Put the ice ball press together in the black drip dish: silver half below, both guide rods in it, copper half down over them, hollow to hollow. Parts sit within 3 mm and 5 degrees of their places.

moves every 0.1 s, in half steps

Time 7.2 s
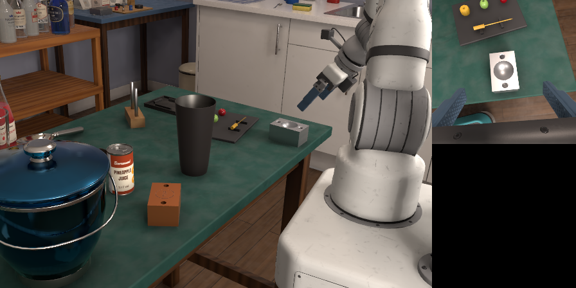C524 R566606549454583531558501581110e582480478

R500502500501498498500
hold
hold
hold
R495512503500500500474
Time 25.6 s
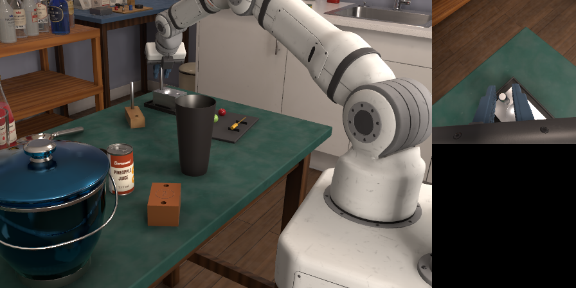C524 R462614619481581556595500531027e522533514

hold
hold
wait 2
R505484488
R509466474
R509446450
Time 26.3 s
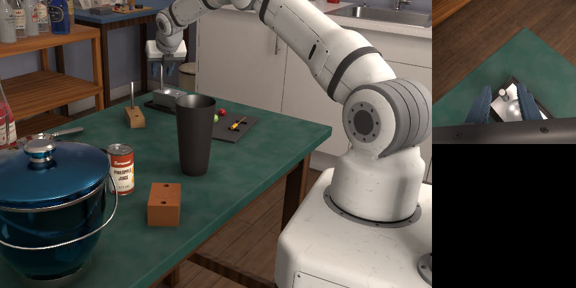C524 R463611617481581556595500531036e523528512

R505444430
R486464409
R469492397
R461508392
R459510394
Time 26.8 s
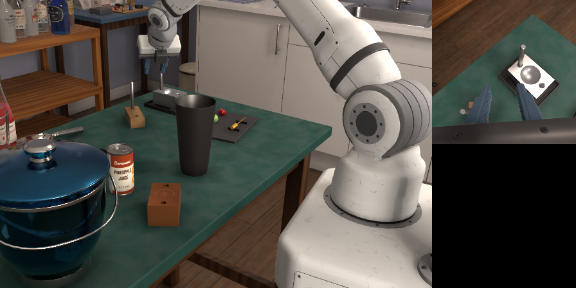C524 R459604595481581556595500531036e522511498

R461508395
R464510401
R471508423
R482504447
R491502474
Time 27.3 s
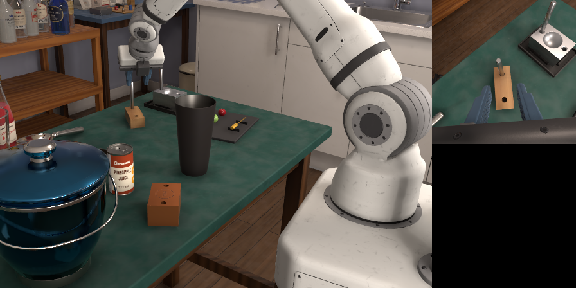C524 R451606573481581556595500531036e518504488

hold
hold
hold
hold
R494504516
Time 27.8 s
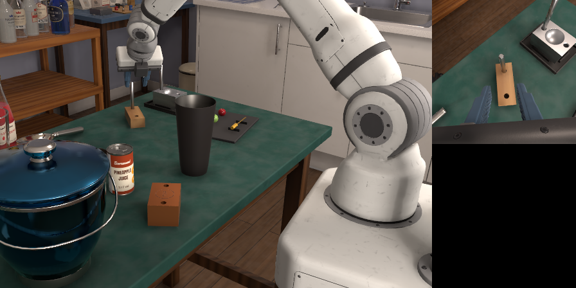C524 R450606572481581556595500531036e518504487

R490510533
R482522555
R478530566
R480540560
R486544544
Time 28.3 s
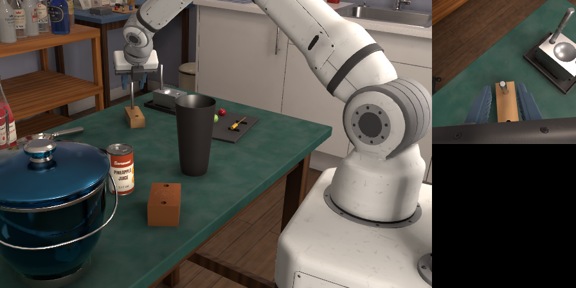C524 R446612585482581556595500531036e514515495

R491538529
R493528520
R497514513
R499504504
hold
hold
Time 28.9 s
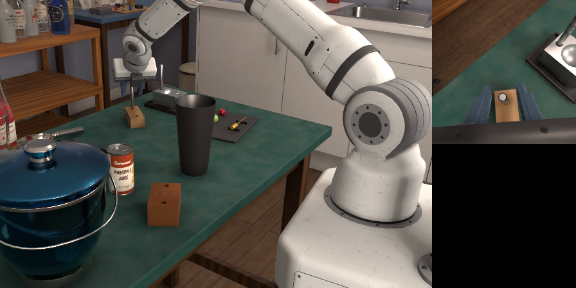C524 R445619589481581556595500531036e512522499

R501500498500500500464
hold
hold
hold
hold
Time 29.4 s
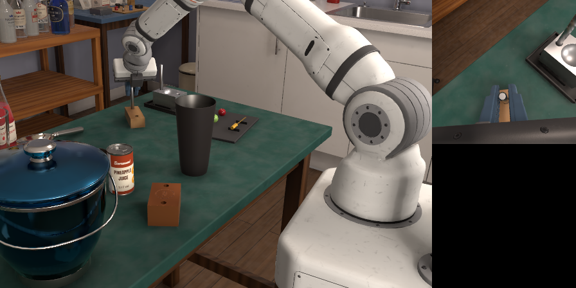C524 R445619589481581556595500531012e512522499

hold
hold
hold
R500484500
R500468500
R500448500
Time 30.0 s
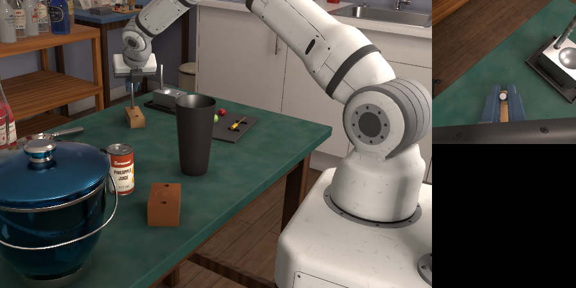C524 R445616589481581556595500531009e513521498

R501440498
R500446500
R500462500
R500480500
hold
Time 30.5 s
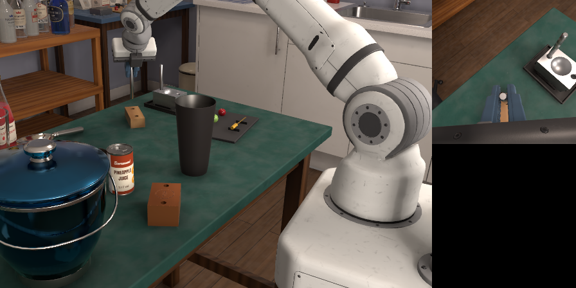C524 R445605589482581556595500531009e515516496

hold
hold
R515500507
R532496515
R559496524
R576496531
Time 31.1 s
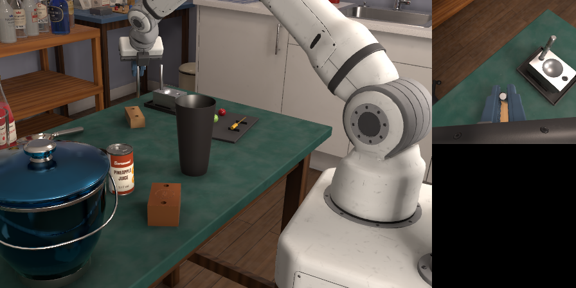C524 R451605592481581556595500531009e518514497

R588496539
R594496541
R591496538
R584496535
R563498528
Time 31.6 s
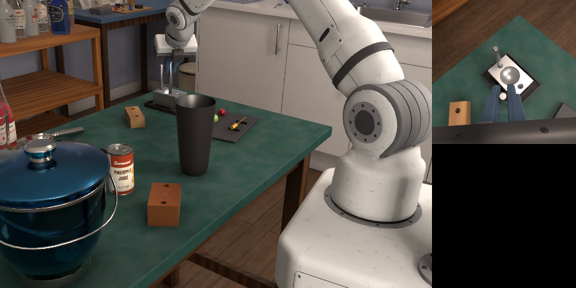C524 R473604602481581556595500532009e530508502

R543498518
R522500508
hold
hold
hold
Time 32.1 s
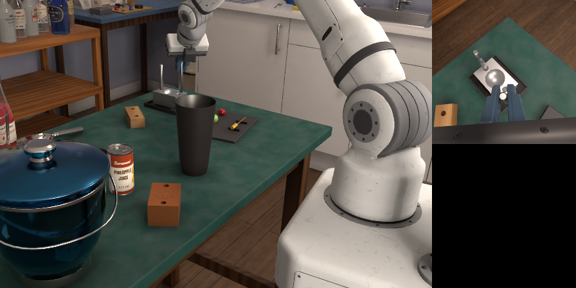C524 R479604604481581556595500531009e532508503

R494502516
R488506532
R487516536
R489520528
R494518513
